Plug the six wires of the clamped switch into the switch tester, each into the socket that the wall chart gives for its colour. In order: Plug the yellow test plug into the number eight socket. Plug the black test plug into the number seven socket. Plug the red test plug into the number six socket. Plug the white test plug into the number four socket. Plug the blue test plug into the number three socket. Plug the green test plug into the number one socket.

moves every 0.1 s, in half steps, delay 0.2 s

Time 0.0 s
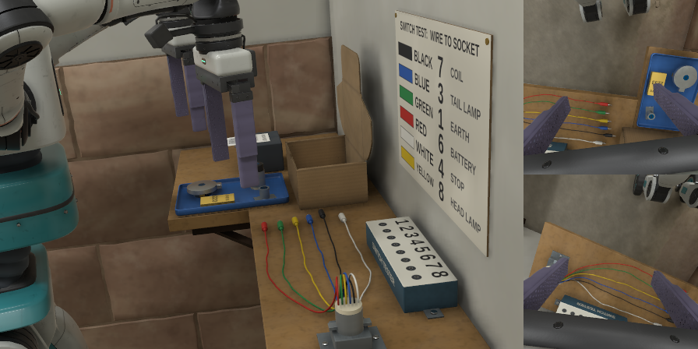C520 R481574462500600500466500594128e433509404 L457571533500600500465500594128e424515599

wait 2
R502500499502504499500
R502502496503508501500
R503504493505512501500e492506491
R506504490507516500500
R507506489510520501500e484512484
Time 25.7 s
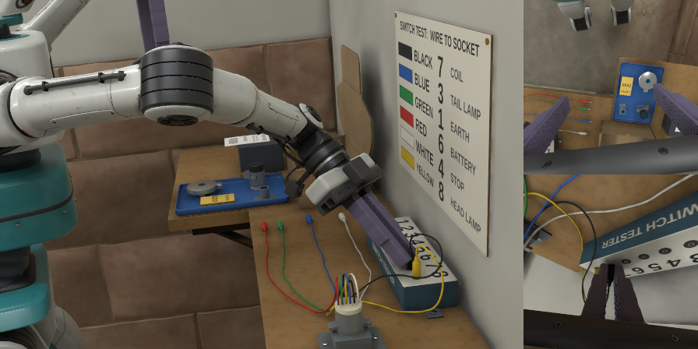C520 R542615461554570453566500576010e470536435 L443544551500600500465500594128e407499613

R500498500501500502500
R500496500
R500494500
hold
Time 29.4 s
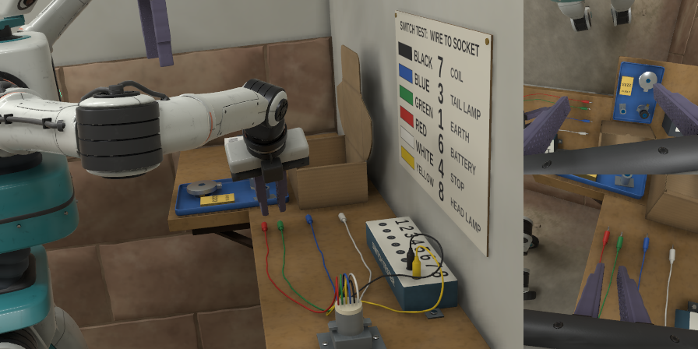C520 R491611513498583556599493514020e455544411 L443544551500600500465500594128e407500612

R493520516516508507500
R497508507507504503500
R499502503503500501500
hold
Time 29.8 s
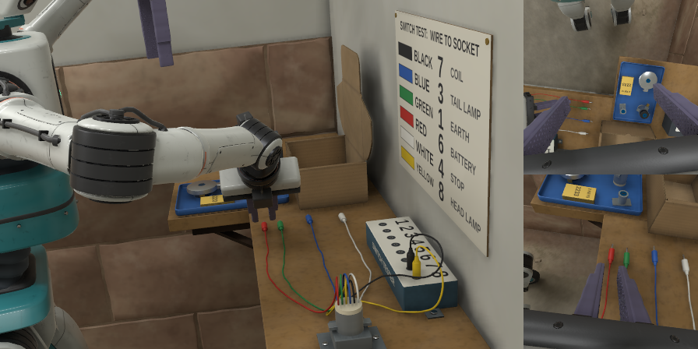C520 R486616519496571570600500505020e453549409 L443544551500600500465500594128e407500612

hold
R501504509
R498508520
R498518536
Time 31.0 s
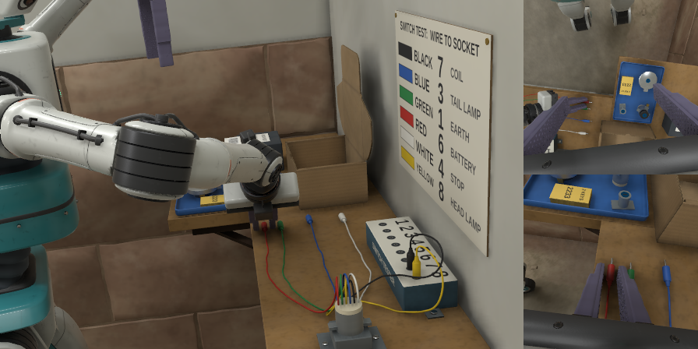C520 R486627533496571571600500506020e462554420 L443544551500600500465500594128e407500612

R500500500500500500480
hold
hold
hold
hold
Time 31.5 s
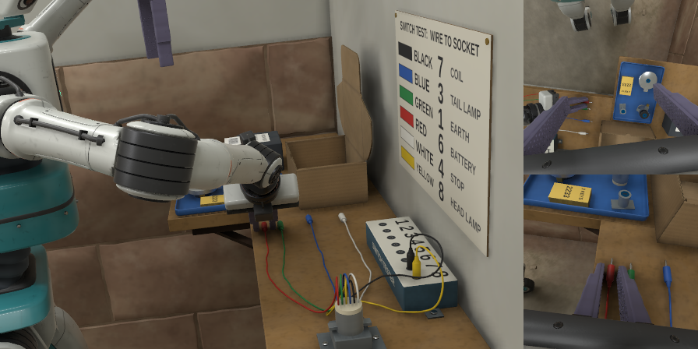C520 R486627533496571571600500505020e462554420 L443544551500600500465500594128e407500612

hold
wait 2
R502482496
R506462490496498498500e498470492
R513442478484494493500e501456497
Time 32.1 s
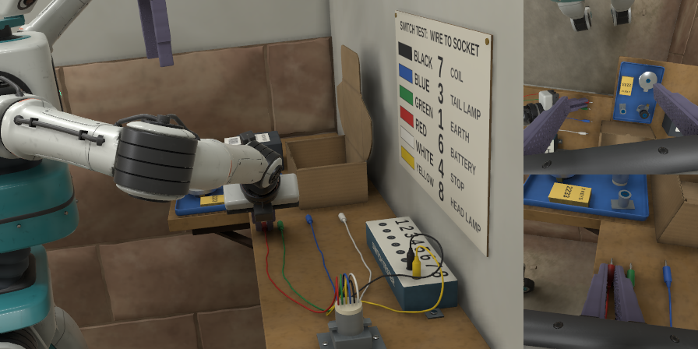C520 R486627533496571571600500505010e462554420 L443544551500600500465500594128e407500612

R521430464474490488500e503448501 Le500496500
R529426455470486485500
R535430449469486486500
R537436445469486486500
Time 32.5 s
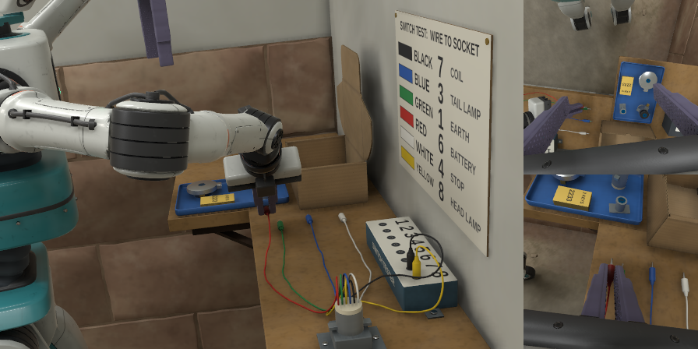C520 R488615529498578563599495510010e462545419 L443544551500600500465500594128e407499613

R541440443467486484500
R542446442467486484500
R545450438467486484500
R547452437467488484500e502458520
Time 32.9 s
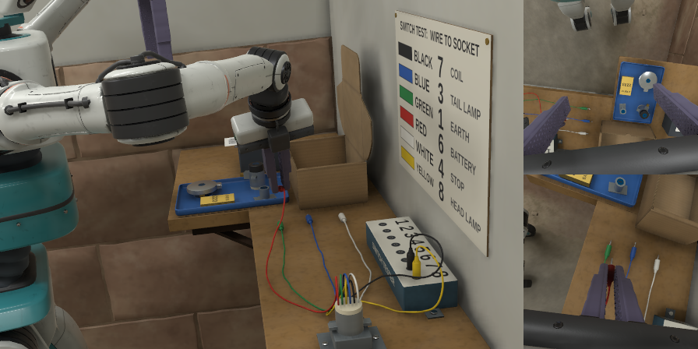C520 R497601517502590543597488523010e462536420 L443544551500600500465500594128e407499613

R547456437467488484500
R547460437467486484500
R548464436467486484500
R551468437467486484500
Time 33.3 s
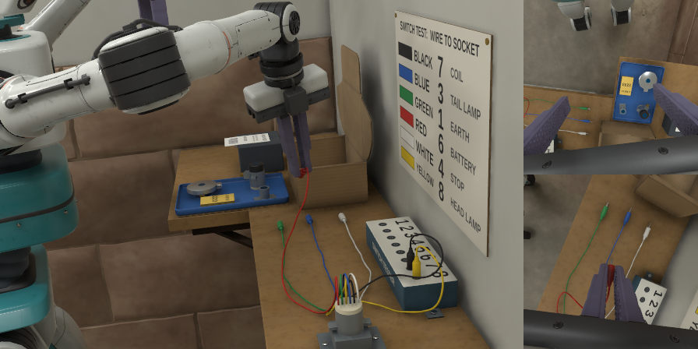C520 R507590503509597521592484536010e462528424 L443544551500600500465500594128e407499613

R551472437467486484500
R551478437467488484500
R553482436469488483500e499482510
R554492438469486483500e500486507
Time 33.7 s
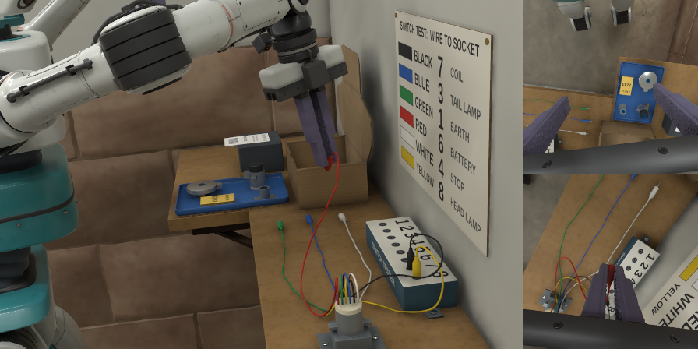C520 R518583489520598498585484550010e463523427 L443544551500600500465500594128e407499613

R555504440466486483500
R552524446466488483500
R550542454469486483500
R542560468470486485500
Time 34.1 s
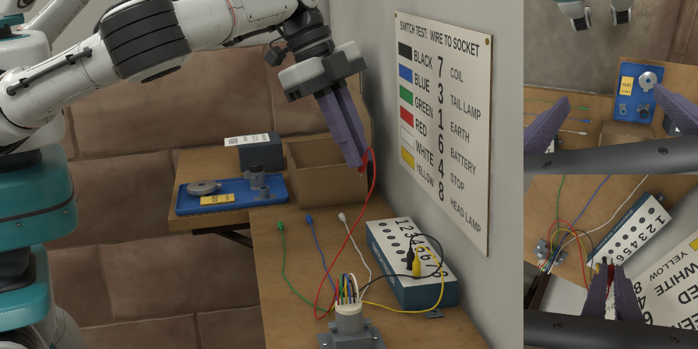C520 R529581475532592478578488562010e463521429 L443544551500600500465500594128e407499613

R532574483470486485500
R521582497469486483500
R514582503473488486500
R509568504485492490500
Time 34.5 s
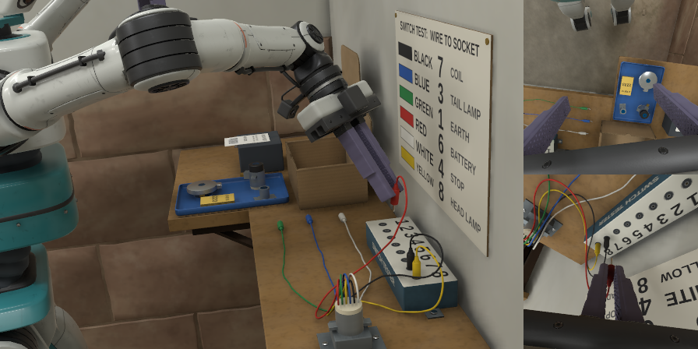C520 R539593467546580461570495572010e466525433 L443544551500600500465500594128e407499613

R508548502
R503524501
hold
hold
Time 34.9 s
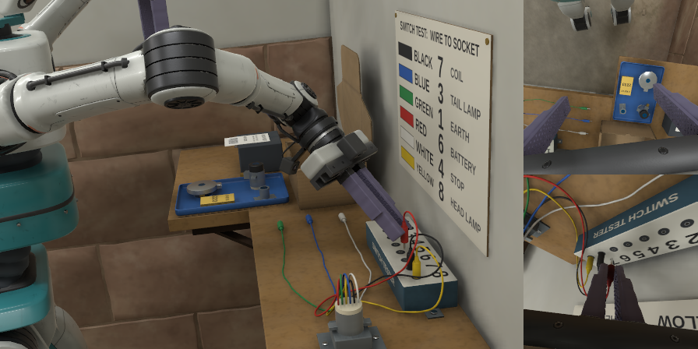C520 R541608468554570454565500576010e470532439 L443544551500600500465500594128e407499613

hold
R502506499
R502512499
R500514500
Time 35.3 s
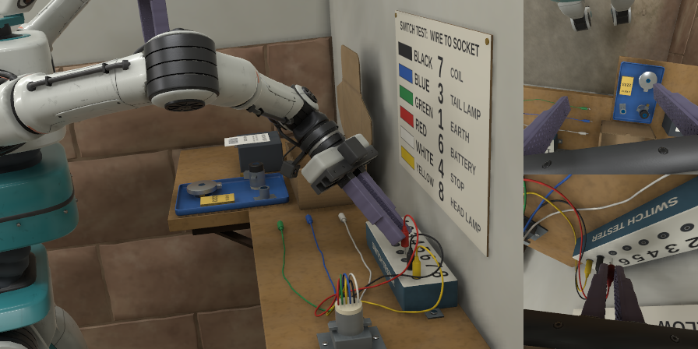C520 R541609468554571454565500576010e470532439 L443544551500600500465500594128e407499613

R498514501e502500508
R500516500
R500518500
R500526500501500502500
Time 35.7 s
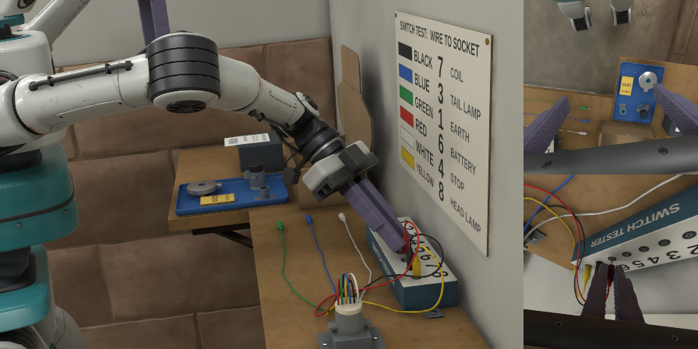C520 R541612468554571454565500576010e471533439 L443544551500600500465500594128e407499613

R500532500503500505500
R500530500
R500534500506500506500
hold
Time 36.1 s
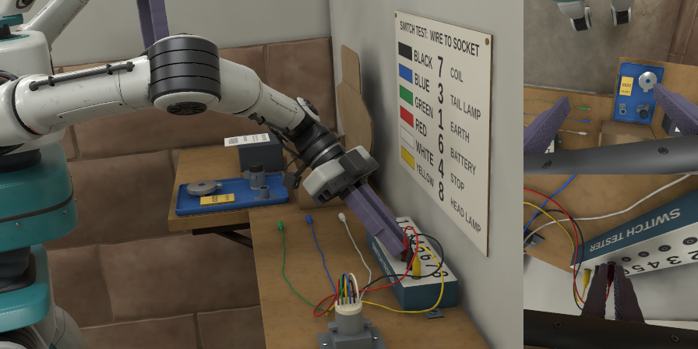C520 R541615468553571454565500576010e471534441 L443544551500600500466500594128e407499613

R498524501503498505500
R500514500502498503500
R500504500501498502500
R500498500
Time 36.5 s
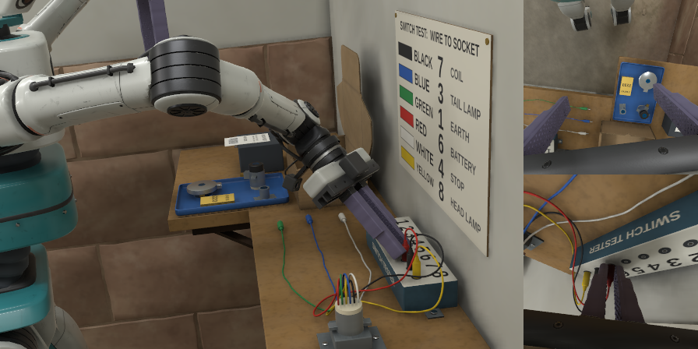C520 R542615468554571454566499575010e471535441 L443544551500600500465500594128e407499613

R500496500
R500494500500500500500
hold
hold
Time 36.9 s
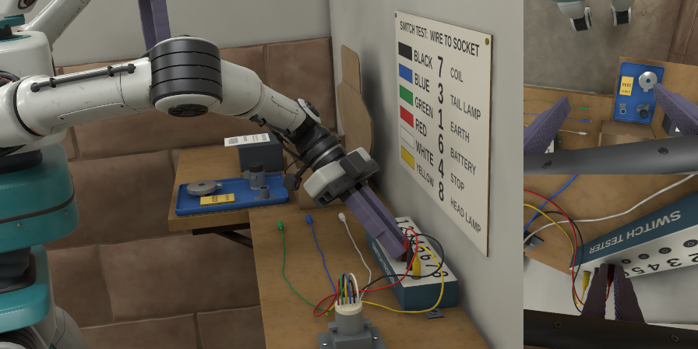C520 R542615468553571455565500576010e471534440 L443544551500600500465500594128e407499613

R500496500499500498515
hold
hold
hold
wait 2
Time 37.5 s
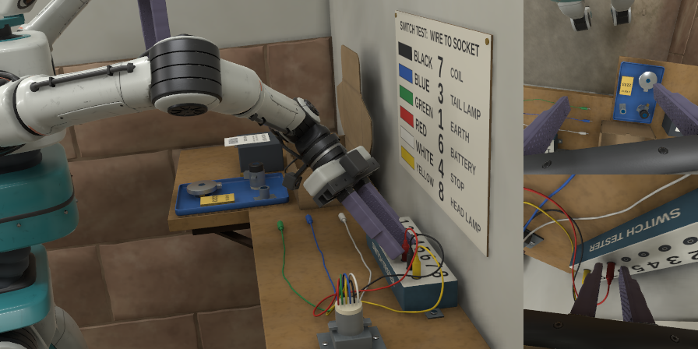C520 R542614468554571454565499576025e471534440 L443544551500600500465500594128e407499613

R496496505501500502500
R488484514504502502500
R484476524510506506500
R482476532522510513500
R482480536528512516500
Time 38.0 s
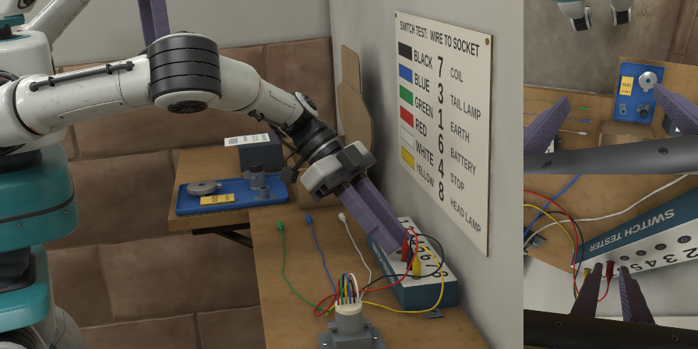C520 R540612470552572455566499575025e471533440 L443544551500600500465500594128e407499613

R482484541531512517500
R483488542533512516500
R484490544533514516500
R486492543531514517500
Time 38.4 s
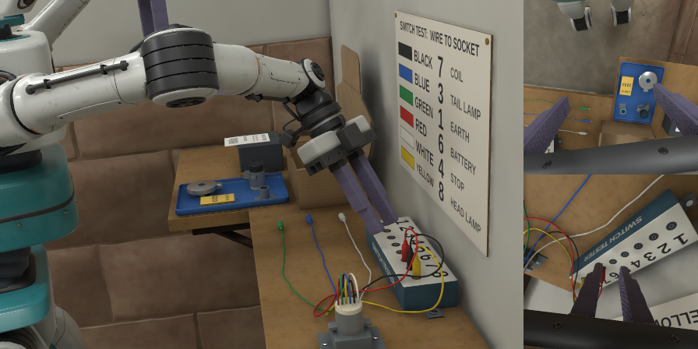C520 R535608479538588471574490567025e470531438 L443544551500600500465500594128e407499613

R486494543531512517500
R486496543531512517500
R489498544531514517500
R489500544533514516500
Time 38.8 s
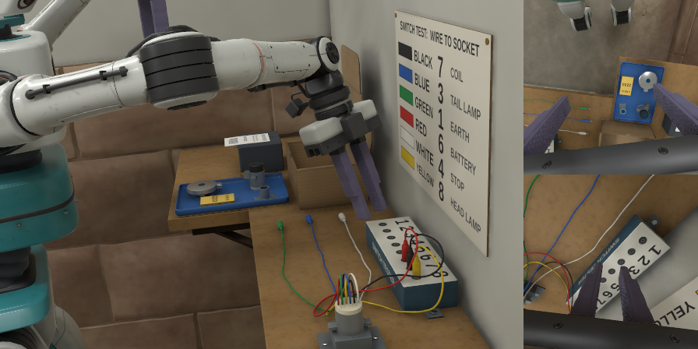C520 R533606488526596487581486557025e470532438 L443544551500600500465500594128e407499613

R489502544531512514500
R490504541531512517500
R491504543531512517500
R491506543531512517500
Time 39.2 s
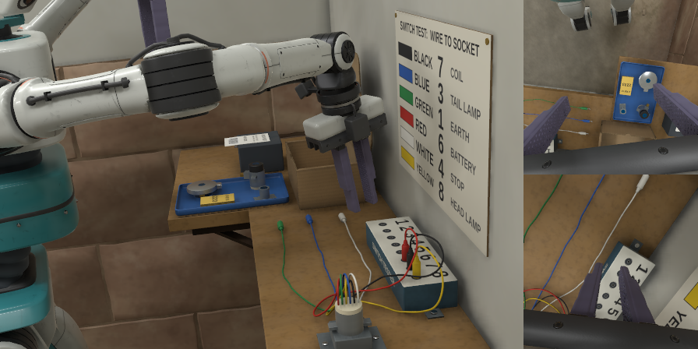C520 R530606498514599509588484544025e470535437 L443544551500600500465500594128e407499613

R492506542533514516500
R491508540533514516500e499520491
R493512539530512515500
R493514539530512515500
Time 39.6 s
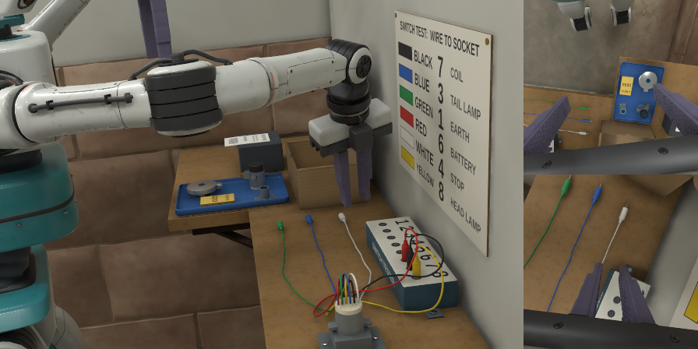C520 R528608507503595531594487531025e470540436 L443544551500600500465500594128e407499613

R495516538533514516500
R495518538533514516500
R494522534533512516500
R496524528529512513500
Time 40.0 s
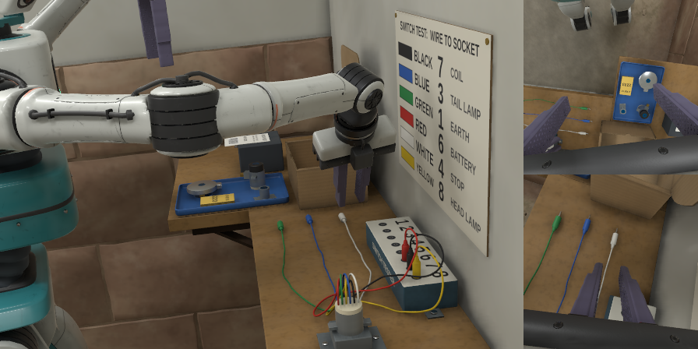C520 R527611516496585553598492519025e470546434 L443544551500600500465500594128e407499613

R500524519523510512500
R500516512517506509500
R500508504
hold
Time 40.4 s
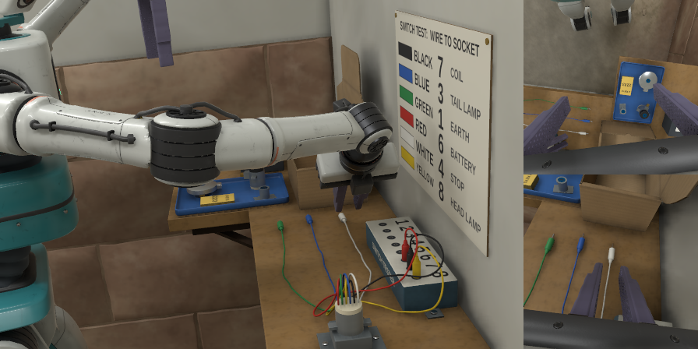C520 R526616521493572569599500510025e469555433 L443544551500600500465500594128e407499613

R500500500
hold
R499502505
R498504515
R497514530
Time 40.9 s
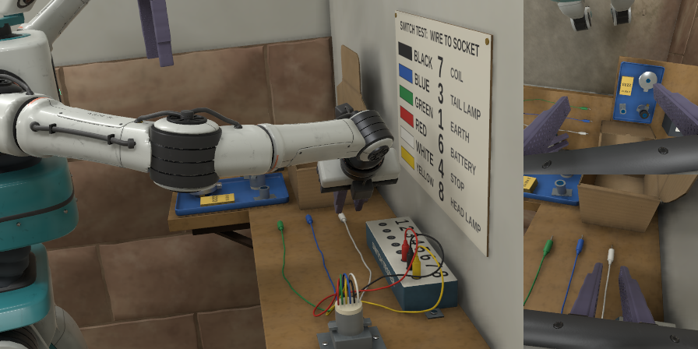C520 R526617522493571570600500509025e469557433 L443544551500600500465500594128e407499613

R494524545
R495532550
R496536544
R496534533
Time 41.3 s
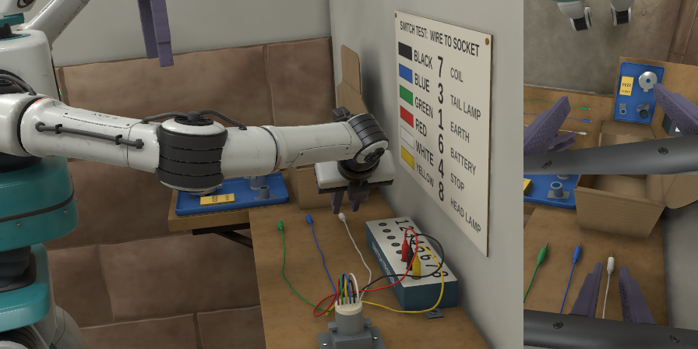C520 R525620530493571570600500510025e470558437 L443544551500600500465500594128e407499613

R498526520
R499518510
hold
hold
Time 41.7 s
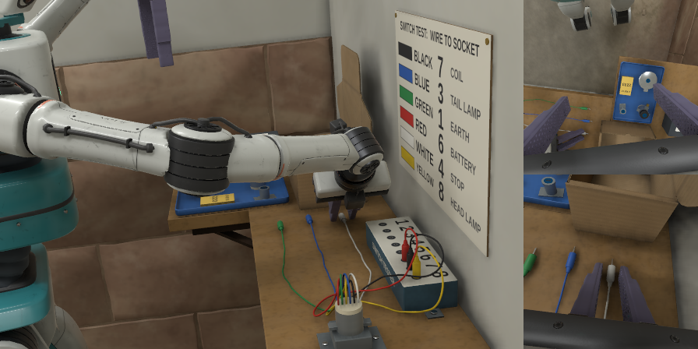C520 R524627536493571570600500510025e471562444 L443544551500600500465500594128e407499613

R500500500500502500474
hold
hold
hold
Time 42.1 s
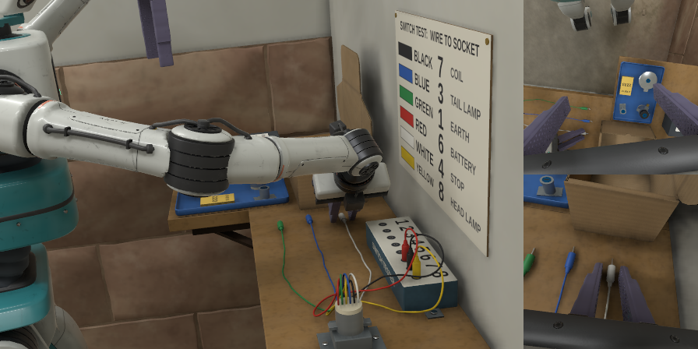C520 R524627536494571570600500509025e471562444 L443544551500600500465500594128e407499613

hold
hold
hold
hold
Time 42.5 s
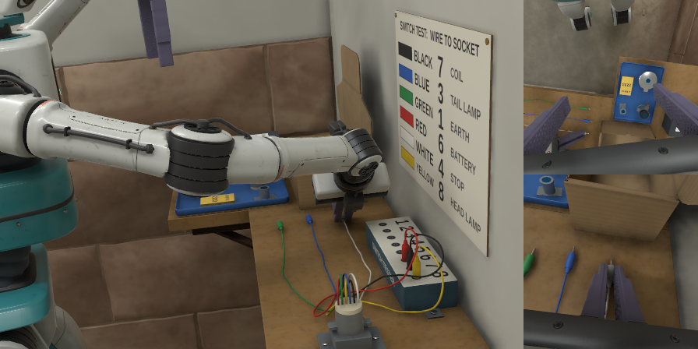C520 R524627536494571570600500509010e471562443 L443544551500600500465500594128e407499613

R501484497499498498500
R501466490493496497500
R504450479484494493500
R506442471474490488500e508434498
R506438466470486485500
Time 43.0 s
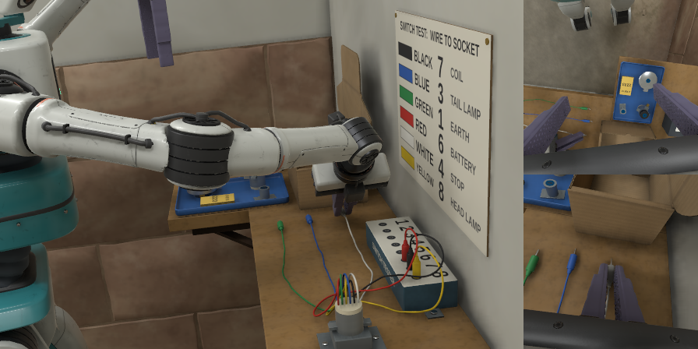C520 R525622535494574567599498511010e471560443 L443544551500600500465500594128e407499613

R505442462470486485500
R507446456470486485500
R507450454469486483500
R507452454469486483500
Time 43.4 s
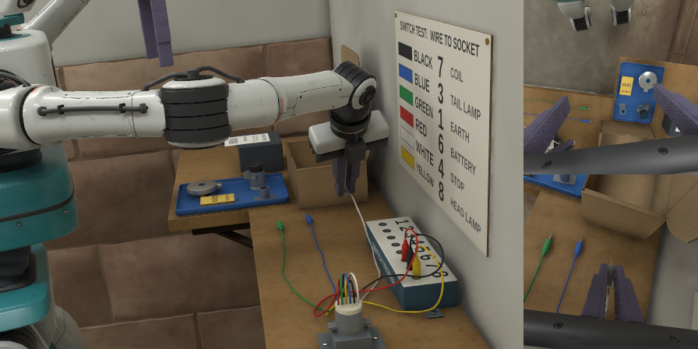C520 R526609527498587550597490522010e473546442 L443544551500600500465500594128e407499613

R508454451469488486500
R509458448469488486500
R509462448469486483500
R509462448469486483500
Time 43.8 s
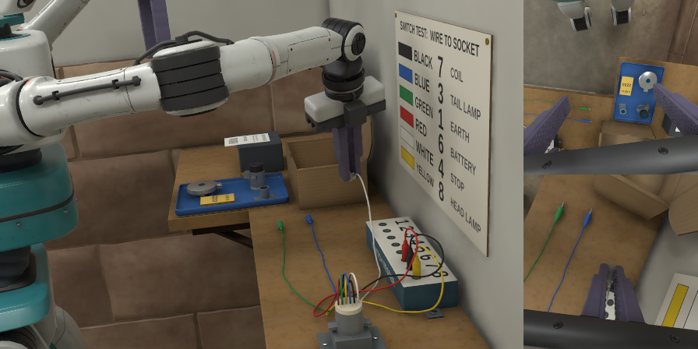C520 R528598516505596528593485534010e472535443 L443544551500600500465500594128e407499613

R510464446470488485500
R510470446470488485500
R511474444469488483500e490466499
R511476444469488483500
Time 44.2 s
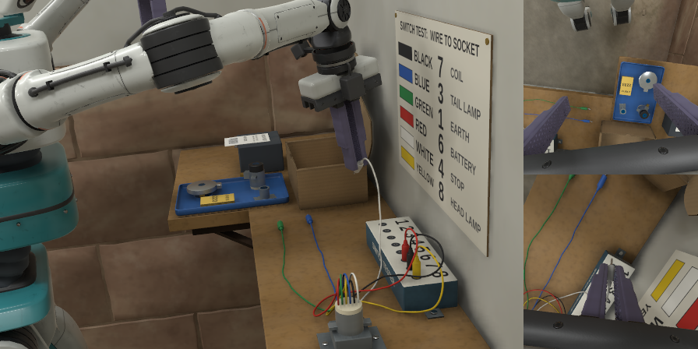C520 R530590504516599507587483547010e471528443 L443544551500600500465500594128e407499613

R511480444470486485500
R516492444470488485500
R518504445467488484500
R519520454469488483500
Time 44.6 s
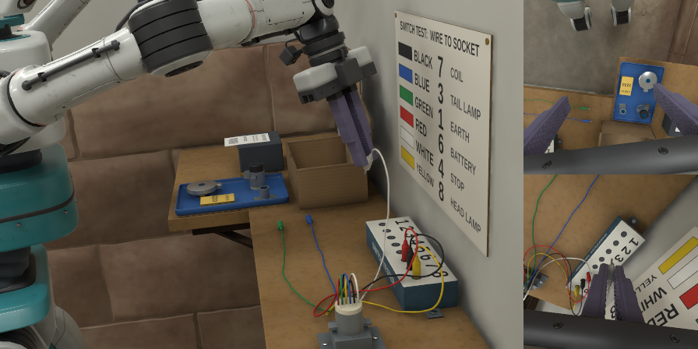C520 R533586490530594484578486561010e468521440 L443544551500600500465500594128e407499613

R520536463470488485500
R519552477470486485500
R515560491469486483500
R512564500469488483500
